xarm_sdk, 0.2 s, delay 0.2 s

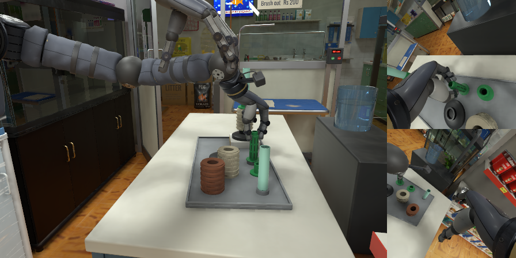R 588 -4 303, 0 0 -100, 100 0 0, 96, tips 15 -12 123, 21 106 124, 4 106 125, -13 107 122, -28 104 102. L 726 259 94, 0 0 -100, -77 -64 0, 23, tips 15 -27 125, 24 -64 126, 6 -67 125, -10 -40 67, -22 -39 60. Camera 630 -510 337, -9 95 -28, 100 9 -2
right.set_servo_cartesian([588.0, -3.8, 302.6, -179.9, 0.0, 90.0])
right.set_gripper_position(850)
right.move_thumb(14.9, -12.0, 123.1)
right.move_index(21.1, 105.6, 124.2)
right.move_middle(3.9, 106.3, 125.3)
right.move_ring(-12.6, 106.7, 121.6)
right.move_little(-28.2, 104.3, 102.2)
left.set_servo_cartesian([726.5, 259.3, 94.0, -179.9, 0.2, -50.0])
left.set_gripper_position(203)
left.move_thumb(14.8, -27.4, 124.6)
left.move_index(24.2, -63.7, 126.0)
left.move_middle(6.0, -66.9, 125.3)
left.move_ring(-9.8, -40.1, 66.5)
left.move_little(-21.5, -38.7, 59.5)

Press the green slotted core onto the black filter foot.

right.set_servo_cartesian([587.5, -3.9, 302.9, -180.0, 0.0, 90.0])
left.set_servo_cartesian([726.4, 258.7, 86.5, -179.9, 0.2, -50.0])
left.set_gripper_position(35)
left.move_thumb(15.2, -29.1, 124.7)
left.move_index(23.8, -59.2, 125.5)
left.move_middle(6.0, -58.9, 125.3)
left.move_ring(-9.8, -40.1, 66.6)
left.move_little(-21.3, -38.6, 59.5)
